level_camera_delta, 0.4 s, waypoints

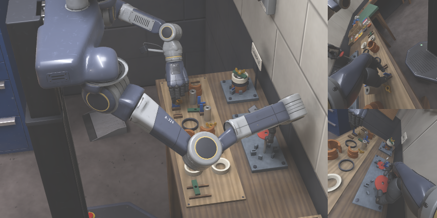R 269 1203 1287, -13 99 1, -5 -2 100, 31, tips 15 15 110, 15 78 112, 6 45 65, -10 42 57, -22 41 52. L -21 1246 1536, 1 100 0, -13 0 99, 4, tips 15 -33 124, 16 -61 126, 7 -43 74, -10 -40 66, -22 -39 60. Base. Camera 1299, -3 64 76, 100 5 0

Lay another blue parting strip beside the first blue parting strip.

R500530500500500500497t500502500i500498500m500500501r500500500l500500500 L501507501500500500496t500493500i500508500m500500500r500500500l501499499 B500500500
